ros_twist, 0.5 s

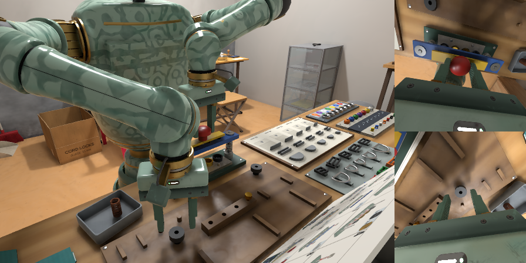R 562 -207 858, -2 0 -100, -54 -84 1, 46. L 410 -17 932, 0 0 -100, -2 -100 0, 42. Base. Camera 857 -382 1199, -71 55 -43, 62 78 -2

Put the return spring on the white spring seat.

right_twist: {linear: {x: 0.000, y: 0.000, z: 0.000}, angular: {x: 0.00, y: 0.00, z: 0.00}}
right_gripper: {position: 0.046}
left_twist: {linear: {x: 0.000, y: 0.000, z: -0.016}, angular: {x: 0.00, y: 0.00, z: 0.00}}
left_gripper: {position: 0.033}
cmd_vel: {linear: {x: 0.000, y: 0.000}, angular: {z: 0.000}}
